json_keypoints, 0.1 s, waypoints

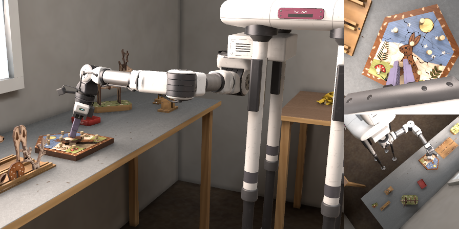R 719 356 911, 27 19 -94, 60 -80 0, 10. Base. Camera -262 1586 1385, 42 -87 -25, -90 -43 1
{"arm": {"points": [686.8, 332.8, 1024.5, 709.8, 368.2, 911.2, 727.8, 344.0, 911.2]}, "base": [0.0, 0.0, 0.000]}

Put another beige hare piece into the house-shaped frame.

{"arm": {"points": [686.8, 332.3, 1008.4, 712.7, 363.7, 895.1, 724.7, 347.5, 895.2]}, "base": [0.2, -0.8, 0.000]}
